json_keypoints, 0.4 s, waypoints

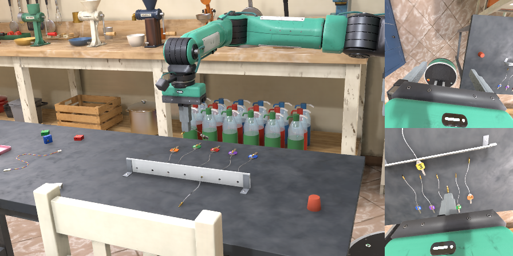R 531 -608 111, -2 -1 -100, 15 -99 0, 0. L 622 -32 242, 0 0 -100, 0 -100 0, 110. Camera 1494 23 506, -80 -51 -33, -52 85 -6
{"right": {"points": [533.5, -607.4, 230.9, 529.7, -598.2, 110.9, 532.6, -618.0, 111.0]}, "left": {"points": [621.7, -32.7, 362.1, 621.8, -97.5, 242.0, 621.6, 32.5, 242.2]}}

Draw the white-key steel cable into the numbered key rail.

{"right": {"points": [576.0, -611.0, 170.4, 572.3, -601.8, 50.4, 576.3, -621.4, 50.5]}, "left": {"points": [621.9, -32.4, 362.3, 621.9, -97.4, 242.2, 621.6, 32.6, 242.3]}}
